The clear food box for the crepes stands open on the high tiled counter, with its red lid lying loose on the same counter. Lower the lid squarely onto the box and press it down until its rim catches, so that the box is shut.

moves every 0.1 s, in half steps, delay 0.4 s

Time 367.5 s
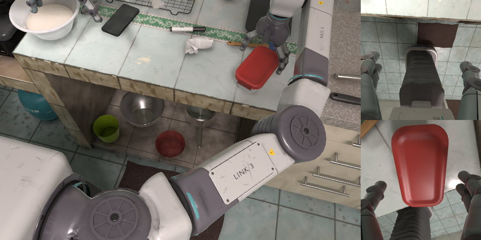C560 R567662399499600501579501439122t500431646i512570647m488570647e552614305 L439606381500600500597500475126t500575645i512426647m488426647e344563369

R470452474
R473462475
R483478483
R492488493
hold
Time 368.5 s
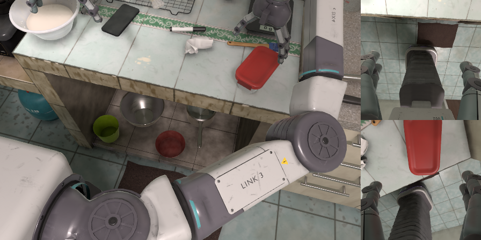C560 R558641391499600501579501439126t500425645i512574647m488574647e556608300 L439606381500600500597500475126t500575645i512426647m488426647e344563369

hold
hold
hold
hold
hold
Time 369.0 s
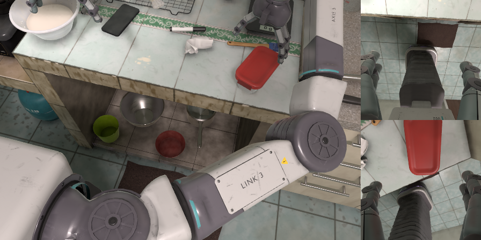C560 R558641391499600501579501439126t500425645i512574647m488574647e556608300 L439606381500600500597500475126t500575645i512426647m488426647e344563369

done
